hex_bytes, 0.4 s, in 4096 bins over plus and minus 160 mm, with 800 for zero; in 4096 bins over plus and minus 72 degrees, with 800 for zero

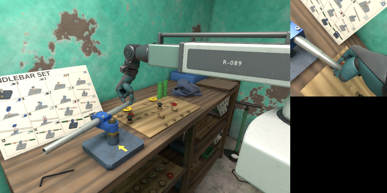R -73 311 728, 33 92 -21, -78 39 49, 1, tips 15 34 121, 15 66 122, 7 33 70, -8 28 64, -17 30 56. Base. Camera 433, 1 36 93, 100 -2 0

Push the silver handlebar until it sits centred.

7B56FC8707FF8568BEFFF8027EF8088097DD7F1800800800800800800800800800800800800
